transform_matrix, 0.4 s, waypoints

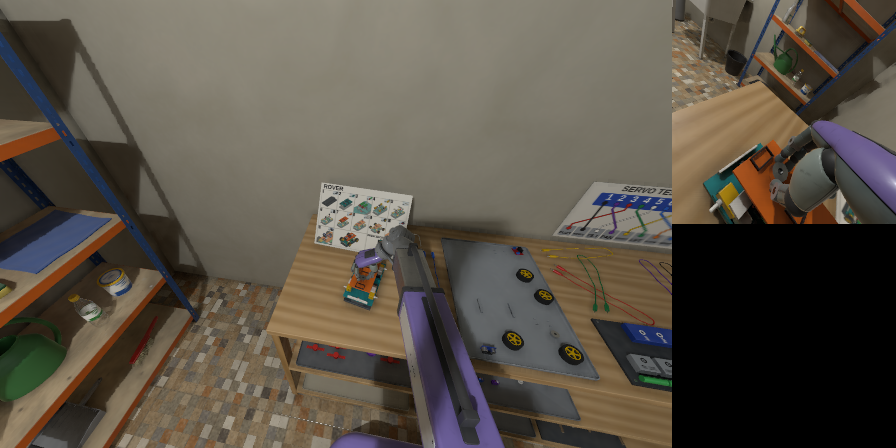R 632 180 913, -1 0 -100, -7 100 0, 19, tips 14 31 121, 23 65 123, 6 64 122, -8 30 73, -17 31 64. Base. Camera 40 185 1680, 75 13 -65, 17 -99 0
matrix: -0.997 -0.073 -0.006 0.632 -0.073 0.997 -0.005 0.180 0.006 -0.004 -1.000 0.913; gripper: 0.019; thumb: 0.014 0.031 0.121; index: 0.023 0.065 0.123; middle: 0.006 0.064 0.122; ring: -0.008 0.030 0.073; little: -0.017 0.031 0.064
base: 0.000 0.000 0.000

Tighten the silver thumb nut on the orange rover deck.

matrix: -0.679 0.734 -0.003 0.630 0.735 0.679 0.000 0.179 0.002 -0.003 -1.000 0.913; gripper: 0.004; thumb: 0.017 0.042 0.118; index: 0.022 0.059 0.122; middle: 0.006 0.059 0.120; ring: -0.008 0.028 0.067; little: -0.016 0.030 0.060
base: -0.001 0.001 0.000
